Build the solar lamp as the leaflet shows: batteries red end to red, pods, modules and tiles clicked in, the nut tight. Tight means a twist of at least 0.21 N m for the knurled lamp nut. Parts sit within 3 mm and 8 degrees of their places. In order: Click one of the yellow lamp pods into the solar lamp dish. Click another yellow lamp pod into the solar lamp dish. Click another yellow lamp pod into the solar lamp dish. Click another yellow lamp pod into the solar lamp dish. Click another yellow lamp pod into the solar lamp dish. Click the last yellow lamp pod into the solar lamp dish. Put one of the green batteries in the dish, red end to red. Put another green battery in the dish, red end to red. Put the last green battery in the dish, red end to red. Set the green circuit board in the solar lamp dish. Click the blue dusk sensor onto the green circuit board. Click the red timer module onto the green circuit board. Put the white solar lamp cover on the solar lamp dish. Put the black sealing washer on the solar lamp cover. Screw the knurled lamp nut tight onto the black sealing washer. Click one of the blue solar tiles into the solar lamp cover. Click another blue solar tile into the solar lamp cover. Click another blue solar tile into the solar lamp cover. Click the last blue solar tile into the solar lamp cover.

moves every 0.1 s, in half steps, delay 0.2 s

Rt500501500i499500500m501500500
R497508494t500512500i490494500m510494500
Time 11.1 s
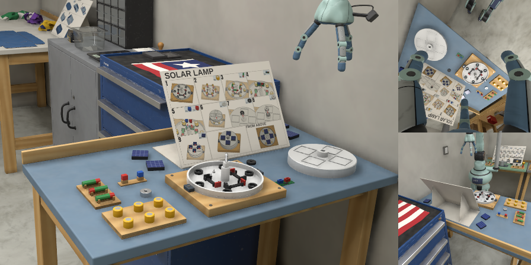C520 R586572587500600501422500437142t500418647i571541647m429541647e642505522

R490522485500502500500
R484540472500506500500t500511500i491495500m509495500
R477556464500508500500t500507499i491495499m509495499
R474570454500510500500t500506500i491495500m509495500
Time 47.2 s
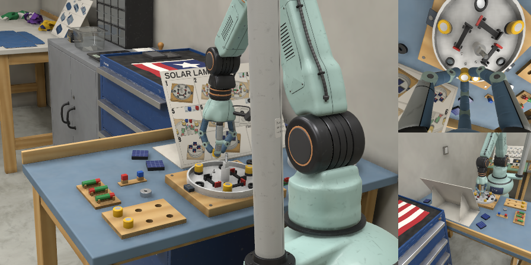C520 R520642602500600500415499447019t500483646i515508646m485509646e544518547

R508522514
R502514504
hold
hold
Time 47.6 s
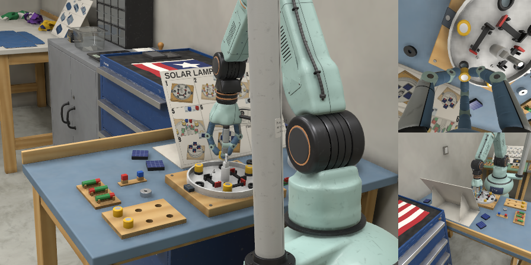C520 R524647609500600500415500447019t500483646i515508646m485509646e544521553

hold
R500506500
R500512500
R501516498
R501516498
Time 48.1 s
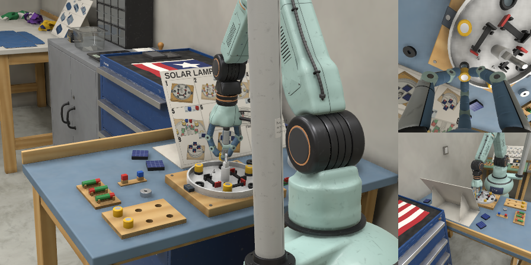C520 R524648609500600500415500447019t500483646i515508646m485509646e544522553

R500514500
R500512500
R500514500i489493495
R500518500
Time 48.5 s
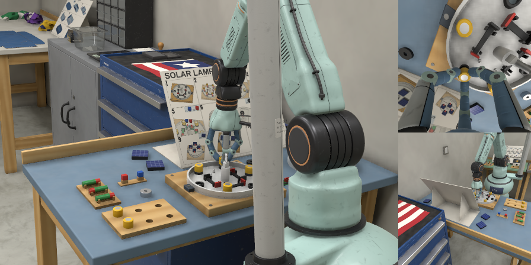C520 R525651609500600500415500447019t500482646i515508645m485509646e543523555

R500520500
R500520500
hold
Ri487493493
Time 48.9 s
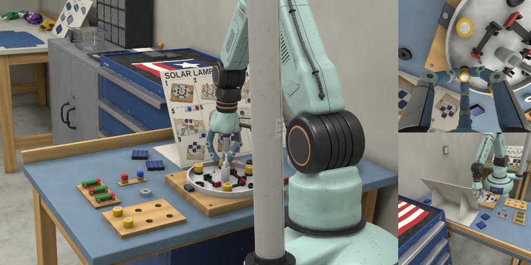C520 R525653609500600501415500447018t500483645i515508646m485509645e543524556

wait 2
R500504500t500505498i493496497m506496497
R500498500t500500501i500500501m501500500
R500498500t500498500i502501500m498501500
R500496500t500496500i503502500m497502500
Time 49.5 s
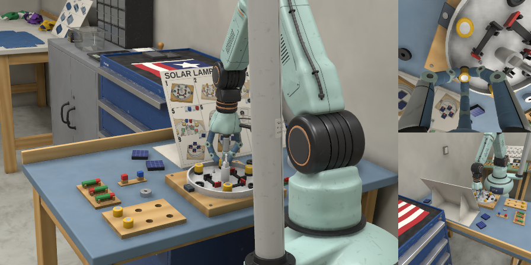C520 R525653609500600500415500447019t500482645i515508645m485509645e543524556

R498482499t500497499
R497464498t500501500i499500500m501500500
R488446489t500497500i504502500m497502500
R474440473t500496501i504502501m496502501
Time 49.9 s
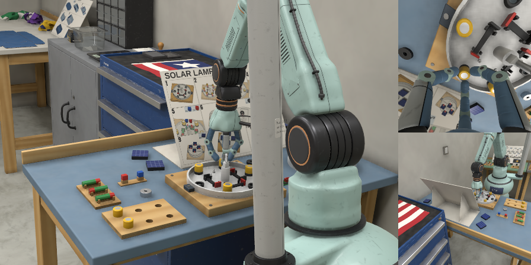C520 R525651609500600500415500447025t500479646i518510646m483511646e543523555

R452456452i505503501m495502501
R434482434t500497501
R425504425
R422512423
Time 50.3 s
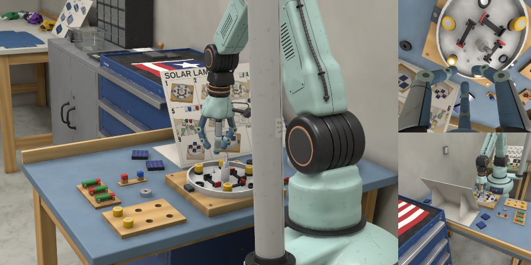C520 R517640601500600501415501447033t500475646i521512646m479513646e544517546

R424516424
R425518425
R424520424
R425518425
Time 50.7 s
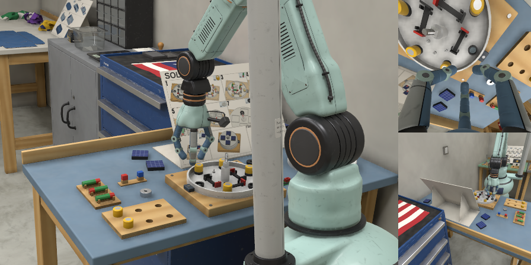C520 R500642584501600501415501447035t500474647i522513647m478513647e538516540

R425518422
R425518425
R425518425
R425516425
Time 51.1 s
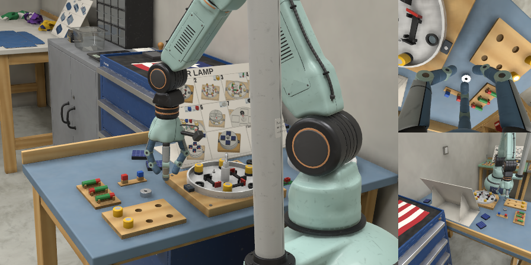C520 R484646567500600501415501447035t500474647i522513647m478513647e531517536

R428516429
R432516433
R445514443
R456510456
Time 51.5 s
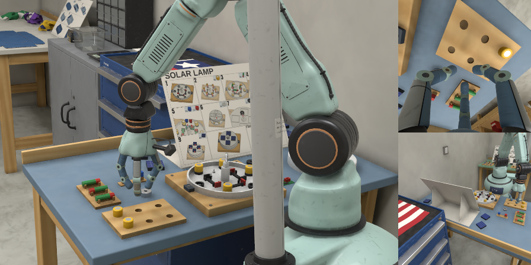C520 R468650552500600501415501447035t500474647i522513647m478513647e521521532

R467508469
R480506479
R490502490
hold
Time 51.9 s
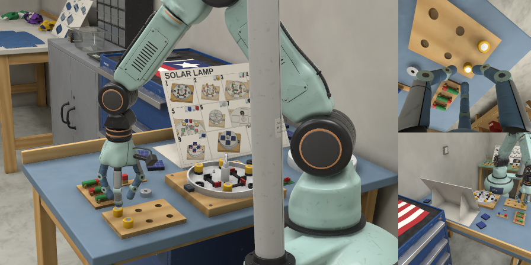C520 R459652543500600500415500447035t500474647i522513647m478513647e514524529

R500500500
hold
R500502500
R501512498
R503522499
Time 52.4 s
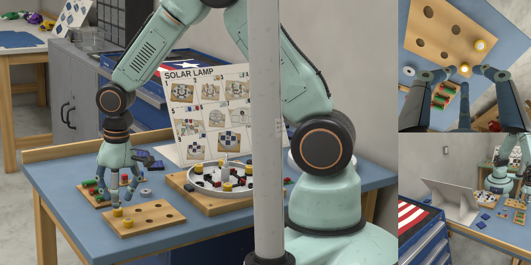C520 R458652542500600500415500447035t500474647i522513647m478513647e514525528

R503526499
R500524500
R500518500
R500512500
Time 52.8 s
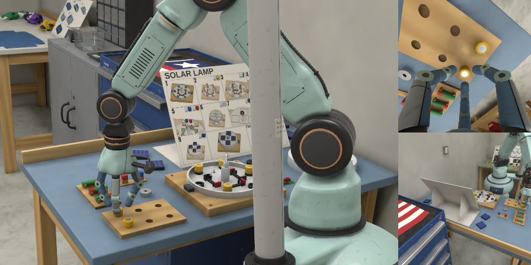C520 R458656542500600500415500447035t500474647i522513647m478513647e512526529

R500506500
hold
hold
Rt500505500i495498500m504497500
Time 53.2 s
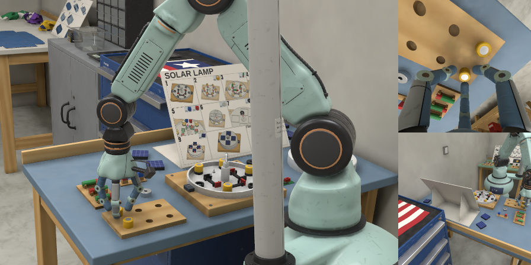C520 R458659542500600500415500447035t500474647i522513647m478513647e510528530

hold
Rt500506500i495497500
Rt500506500i495497500m504498500
Rt500505500i495497500m504498500
Rt500506500i495497500m504498500
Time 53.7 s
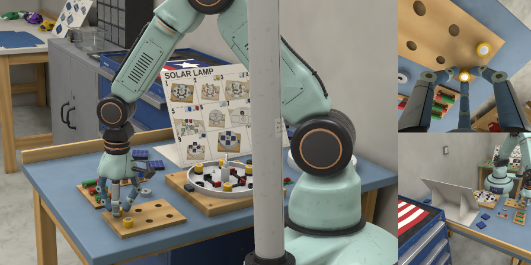C520 R458659542500600500415500447025t500480647i518511647m482510647e510528530

Rt500502499i498499499m502499499
Rt500506497i493496496m507496497
Rt500509495i488493493m512493494
Rt500512494i485491491m514492492
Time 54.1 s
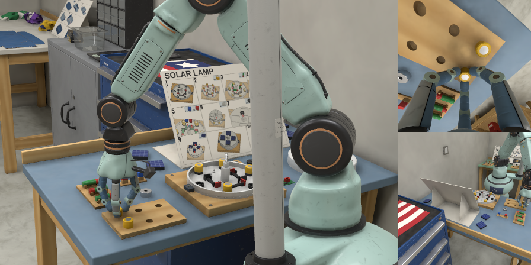C520 R458659542500600500415500447021t500483647i516510648m483510647e510528529

R500492500i486491492
R500476500
R515464506
R543464518
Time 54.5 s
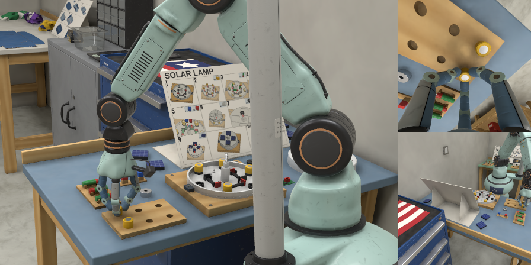C520 R458657542500600500415500447019t500484646i515509646m484509646e510527529

R568470530
R585474537
R592478541
R594480540
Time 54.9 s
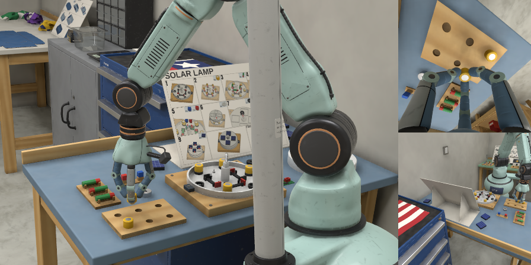C520 R469650546499600500415499447019t500484646i515509646m485509646e519521529

R596482541
R594484540
R593484542
R595486543
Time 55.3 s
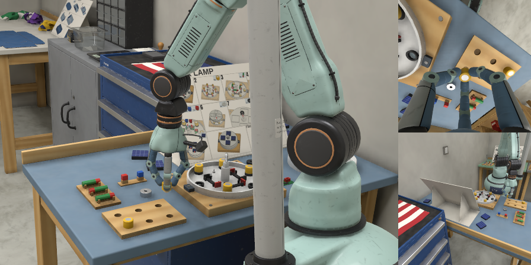C520 R490646555499600500415499447019t500484646i515509646m485509646e533514530

R598486542
R598488542
R596490541
R597494544
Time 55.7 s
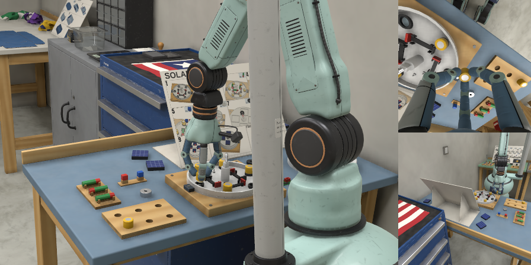C520 R511643564499600500415499447018t500484646i515509646m485509646e545510529

R592498541
R587502538
R575510534
R560518528
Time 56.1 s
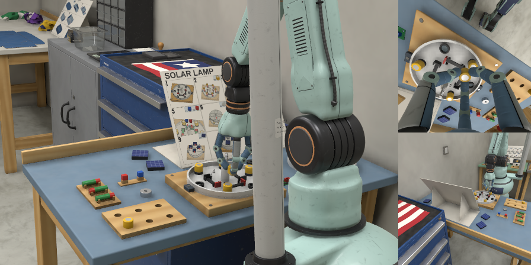C520 R531642573499600500415499447018t500484646i515509646m485509646e551508528

R542522519
R524522511
R511518504
hold
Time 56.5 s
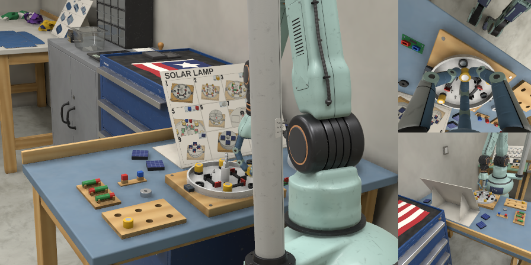C520 R543645578499600500415499447018t500484646i515509646m485509646e553509533

Ri486492493m512491493
hold
hold
R500508500
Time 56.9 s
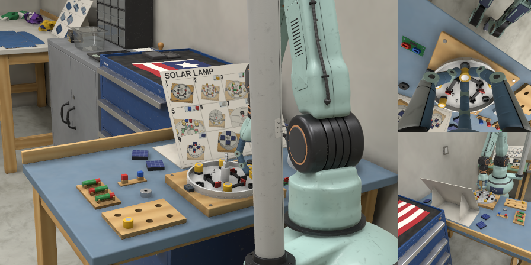C520 R544647579500600500415500447018t500484646i515509646m484509646e552510535

R500518500
R500520500
R500516500
R500514500
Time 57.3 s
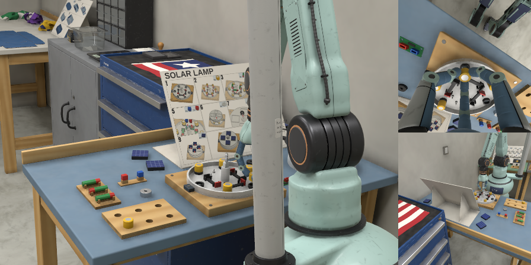C520 R544649579500600500415500447018t500484646i515509646m484509646e552511537

R500514500
R500514500
R500516500
R500516500
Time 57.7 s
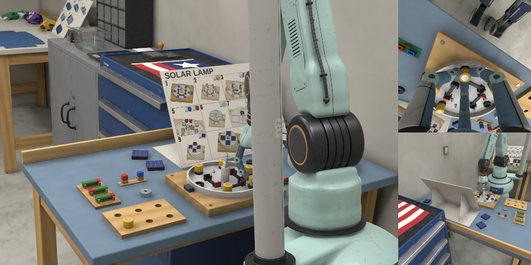C520 R543652579500600500415500447018t500484646i515509646m484509646e551512540

R500516500
Rt500511495i487492493m512493495
hold
hold
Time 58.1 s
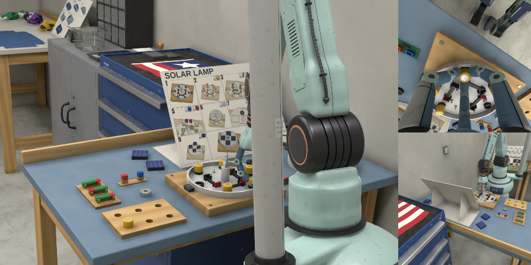C520 R543653578500600501415500447018t500484646i515509646m485508645e551513541

R500506500t500505498i493496497m506497498
R500500500t500499500i499500500m500499500
R499498502t500498500i502501500m498501500
R499498502t500496500i503502500m497502500
R500484500t500494500i505503500m495503500
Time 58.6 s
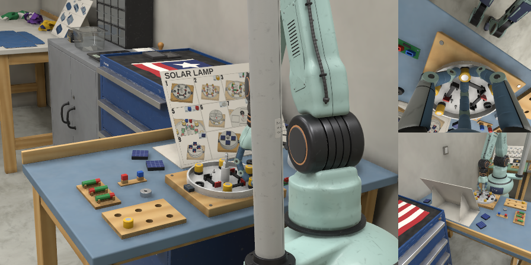C520 R543653578500600500415500447020t500482647i516509647m484509646e551513540

R497466498t500497500i502501500m497502501
R487446490t500495500i504502500m496502501
R472438481m498502501
R444456465
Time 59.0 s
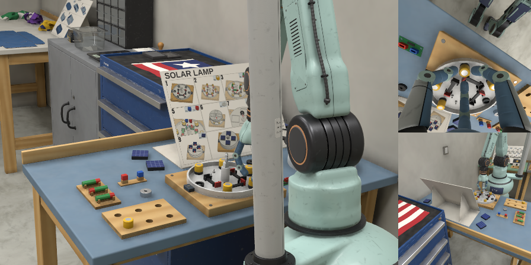C520 R543648578500600500415500447030t500477647i520512647m480511646e552511537

R421482452m499501500
R412502445
R413514443i501500500
R411518442
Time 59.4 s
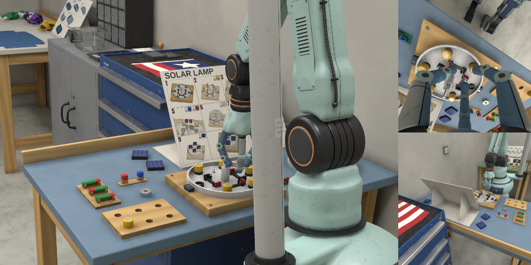C520 R530640570501600501415501447035t500474647i522513646m478513646e553507525

R411518442
R409520441
R409520441
R411518442
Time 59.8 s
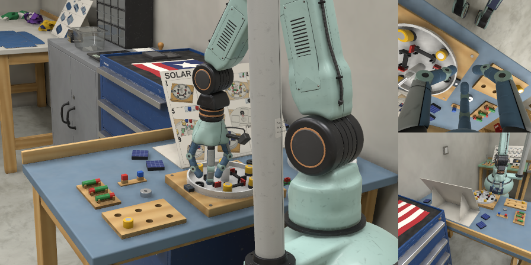C520 R510643557501600501415501447036t500474647i523513647m478513646e547508525

R410518444
R409520441
R411520442
R415518444
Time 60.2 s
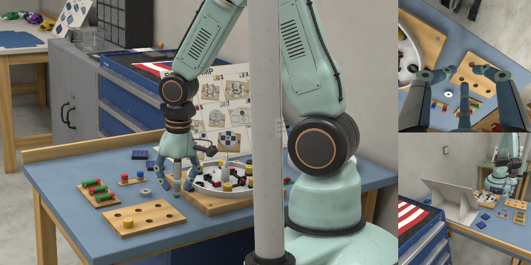C520 R491647545501600501415501447036t500474647i523513647m478513646e537512526

R423518449
R434516458
R447512467
R463508476
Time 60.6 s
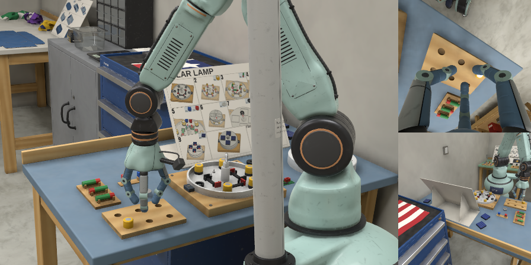C520 R475650535500600501415501447036t500474647i523513647m478513646e524517525

R475506483
R487504490
hold
hold
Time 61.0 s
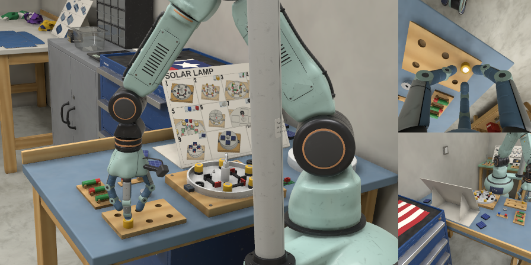C520 R466652529500600500415500447036t500474647i523513647m478513646e518520523

hold
R502512501
R503522499
R501526498
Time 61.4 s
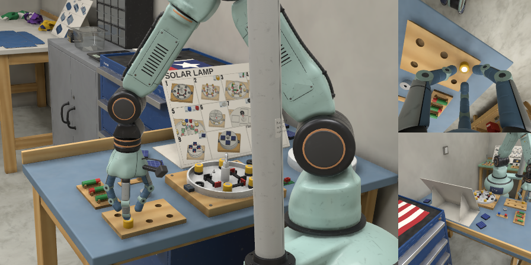C520 R466652529500600500415500447036t500474647i523513647m478513646e518520523

R500524500
R500518500
R500512500
R500506500
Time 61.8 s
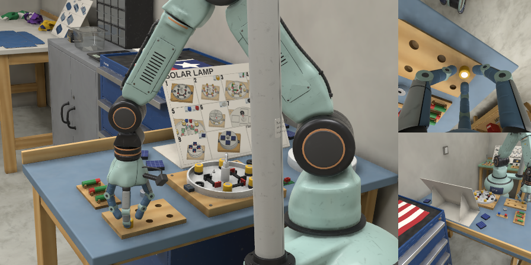C520 R466657529500600500415500447036t500474647i523513647m478513646e514523524

hold
hold
Rt500505500i496498500m504498500
hold
Rt500505500i496498500m504498500
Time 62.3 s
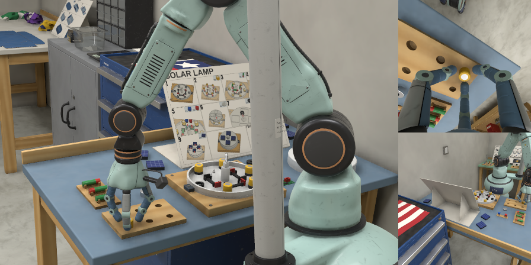C520 R466659529500600500415500447036t500474647i523513647m478513646e513524524

Rt500505500i496498500m504498500
Rt500505500i496498500m504498500
Rt500505500i496498500m504498500
Rt500501500i496498500m504497500
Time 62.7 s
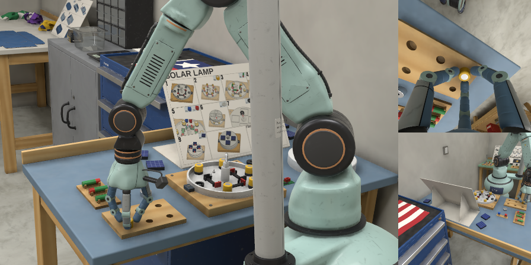C520 R466659529500600500415500447024t500481647i518510647m483510646e513524524

Rt500503499i497498499m503498499
Rt500507497i492495496m508495496
Rt500511495i487493493m512493493
R500494500t500512494i486492492m513492492
R500478500
R508468509i487492493
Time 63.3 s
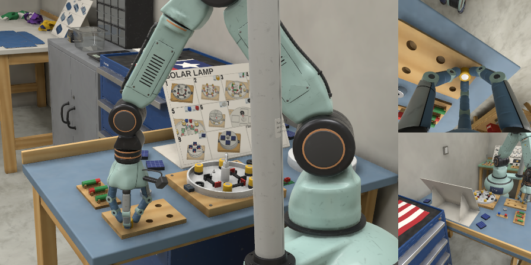C520 R466659529500600500415500447019t500483647i516509647m485509647e513524524

R524466527
R540468546
R554474563
R560480572
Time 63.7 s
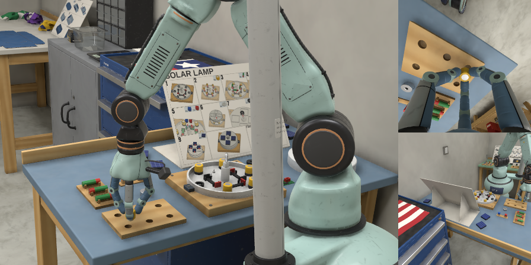C520 R468653531499600500415500447019t500483646i515509646m485509646e518520524

R564484574
R564486574
R563486575
R563488575
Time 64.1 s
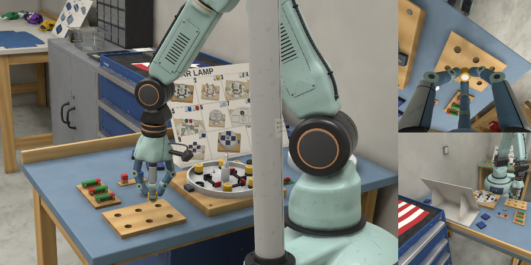C520 R481648546499600500415499447019t500483646i515509646m485509646e529516528

R562492573
R561494570
R555496564
R547500555
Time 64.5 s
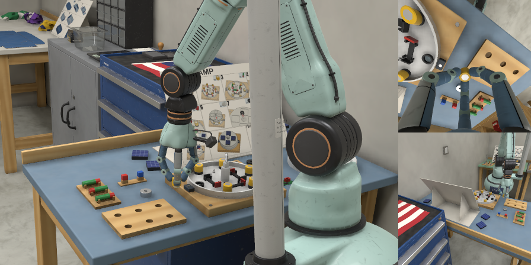C520 R495646562499600500415499447019t500483646i515509646m485509646e537513532

R539504545
R527508534
R516512521
R510512510
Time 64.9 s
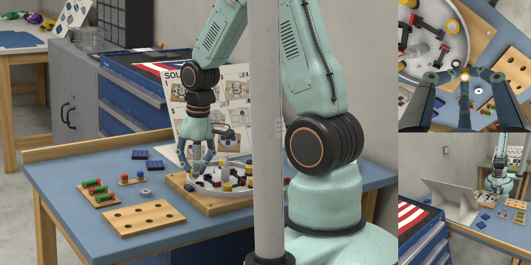C520 R505645574499600500415499447019t500483646i515509646m485509646e540514536

R504506505
hold
hold
hold
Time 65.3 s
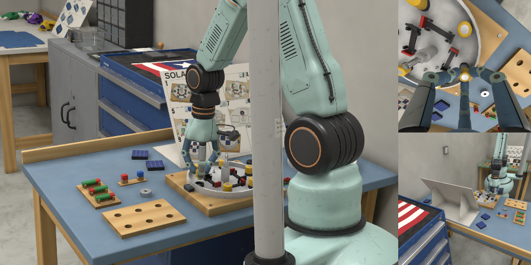C520 R508647577500600500415500447019t500483646i515509646m485509646e540515538

R500508500
R499514502
R499516502
R499516502
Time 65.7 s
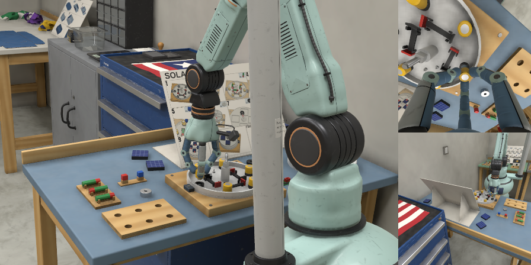C520 R508648577500600500415500447019t500483646i515509646m485509646e539515538

R500516500
R500514500
R500514500
R500518500i488492493m511494494
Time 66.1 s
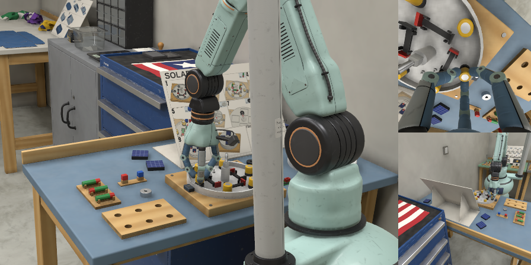C520 R508651578500600500415500447018t500483646i515509646m485509646e538517541

R498518499
R498518499
hold
Ri487493494m512493494
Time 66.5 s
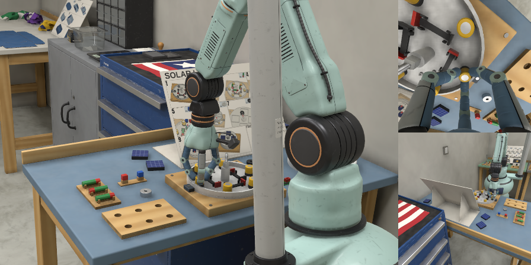C520 R508653578500600500415500447018t500483646i515508645m485509645e537517542

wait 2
R500504500t500505498i494496497m506496497
R500498500t500499500i500499500m501500500
R498498499t500498500i502501500m498501500
R498496499t500496500i503502500m497502500
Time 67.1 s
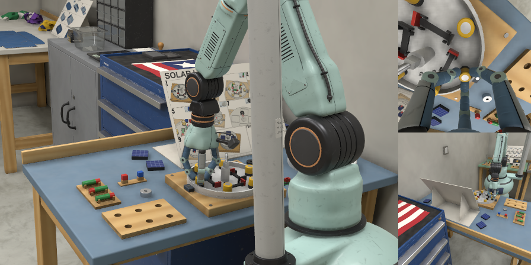C520 R508653578500600500415500447019t500483646i516509646m485509645e537517541

R500482500i503502500m497502500
R494466499500498500500t500501500i500500499m500500499
R472460493500494500500t500498500i501501500m499500500
R443464486500488500500i501501501m499501501
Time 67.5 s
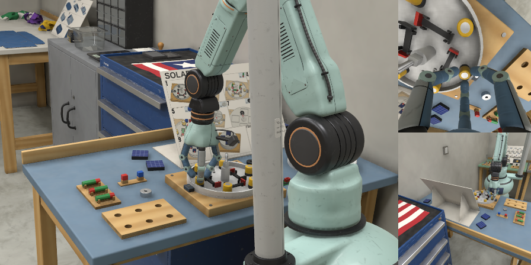C520 R508651578500600500415500447025t500479646i518510646m482511645e538516540

R416482482500480500500t500496500i502501501m498501501
R402504478498474499500i502501501m498501501
R397516475497472501500m498501501
R395520474499470502500
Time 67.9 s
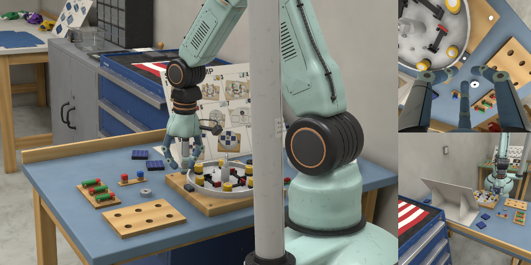C520 R494644574500600501422501438029t500477646i520511646m481511646e536515536

R395520474499468502500
R397520475499470502500
R402520478501474503500
R408518479501476503500
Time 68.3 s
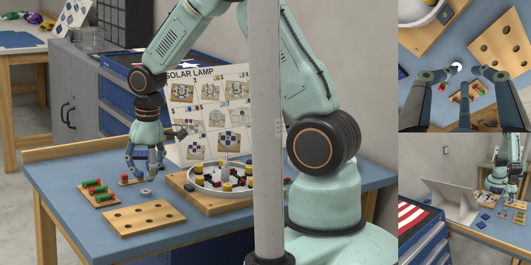C520 R471648569501600500438500421031t500476646i520512646m480512647e523522538

R423514481499482502500
R439512486499488502500
R458510489499490502500
R472506493
